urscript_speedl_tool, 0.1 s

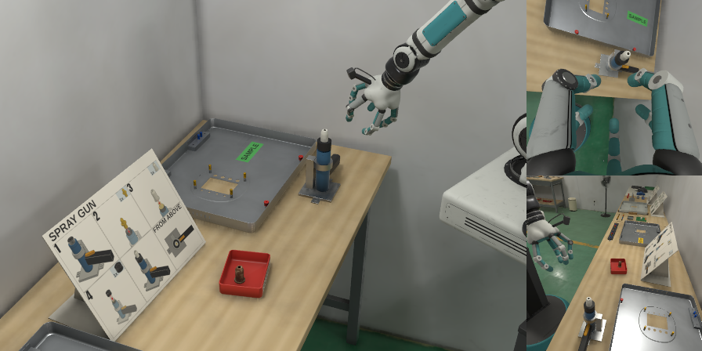R 266 878 1661, -35 85 39, 88 16 44, 74, tips 0 -45 146, 43 -14 147, 27 37 146, -27 36 147, -43 -14 146. Camera 1191, 0 54 84, 100 1 0

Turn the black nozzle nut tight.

halt
